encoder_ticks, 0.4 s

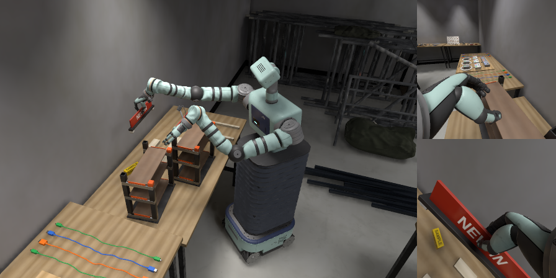R joints 90 40 -26 44 63 -114 82, 707 -349 403, 1 1 -100, 76 -65 0, 1, tips 13 31 104, 17 45 105, 4 45 105. L joints 80 5 -23 76 37 -119 144, 663 -29 409, 56 -44 -70, -63 -78 -1, 43, tips 13 -11 104, 17 -67 105, 4 -68 105. Torso joints 232. Base. Camera 1036 1210 1336, -36 -73 -59, -90 43 1
3078,2502,1748,2546,2766,748,2984,1,13,31,104,17,45,105,4,45,105,2963,2103,1789,2916,2469,695,3689,43,13,-11,104,17,-67,105,4,-68,105,232,0,0,2048

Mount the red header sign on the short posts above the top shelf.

3075,2505,1751,2550,2769,745,2984,0,14,45,99,17,36,101,4,41,103,2964,2100,1788,2916,2468,693,3691,43,13,-11,104,17,-67,105,4,-67,105,232,45,101,2049
